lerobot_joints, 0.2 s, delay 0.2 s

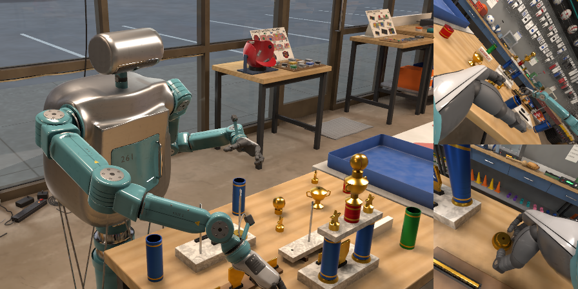R joints 87 14 -95 48 63 -38 67, 734 -90 18, 7 37 -93, 98 -21 0, 30, tips 16 16 107, 16 78 108, 6 43 74. L joints -24 16 49 123 118 -69 25, 323 328 149, 25 -97 3, -96 -24 14, 96, tips 15 12 123, 21 -106 124, 4 -106 125. Torso joints 239. Base. Camera 1222 -909 781, -59 72 -36, 77 64 1
{"right_j1.pos": 87.4, "right_j2.pos": 13.8, "right_j3.pos": -94.6, "right_j4.pos": 47.6, "right_j5.pos": 63.1, "right_j6.pos": -37.5, "right_j7.pos": 67.4, "right_grip.pos": 31, "right_thumb_x.pos": 15.7, "right_thumb_y.pos": 16.2, "right_thumb_z.pos": 106.9, "right_index_x.pos": 16.3, "right_index_y.pos": 78.1, "right_index_z.pos": 107.8, "right_middle_x.pos": 6.5, "right_middle_y.pos": 43.5, "right_middle_z.pos": 74.0, "left_j1.pos": -24.5, "left_j2.pos": 16.1, "left_j3.pos": 49.1, "left_j4.pos": 122.9, "left_j5.pos": 117.8, "left_j6.pos": -69.1, "left_j7.pos": 24.6, "left_grip.pos": 100, "left_thumb_x.pos": 15.2, "left_thumb_y.pos": 11.9, "left_thumb_z.pos": 123.1, "left_index_x.pos": 21.2, "left_index_y.pos": -105.6, "left_index_z.pos": 124.3, "left_middle_x.pos": 4.1, "left_middle_y.pos": -106.1, "left_middle_z.pos": 125.3, "t1.pos": 239.2, "forward.pos": 0.0, "left.pos": 0.0, "turn_left.pos": 0.0}

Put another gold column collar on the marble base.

{"right_j1.pos": 86.5, "right_j2.pos": 10.6, "right_j3.pos": -93.5, "right_j4.pos": 41.1, "right_j5.pos": 66.0, "right_j6.pos": -36.2, "right_j7.pos": 62.4, "right_grip.pos": 31, "right_thumb_x.pos": 16.3, "right_thumb_y.pos": 16.7, "right_thumb_z.pos": 106.8, "right_index_x.pos": 16.2, "right_index_y.pos": 78.4, "right_index_z.pos": 108.1, "right_middle_x.pos": 6.5, "right_middle_y.pos": 43.5, "right_middle_z.pos": 74.1, "left_j1.pos": -24.5, "left_j2.pos": 16.1, "left_j3.pos": 49.1, "left_j4.pos": 122.9, "left_j5.pos": 117.8, "left_j6.pos": -69.1, "left_j7.pos": 24.6, "left_grip.pos": 100, "left_thumb_x.pos": 15.1, "left_thumb_y.pos": 11.9, "left_thumb_z.pos": 123.1, "left_index_x.pos": 21.2, "left_index_y.pos": -105.6, "left_index_z.pos": 124.3, "left_middle_x.pos": 4.1, "left_middle_y.pos": -106.1, "left_middle_z.pos": 125.3, "t1.pos": 239.2, "forward.pos": 0.0, "left.pos": 0.0, "turn_left.pos": 0.0}
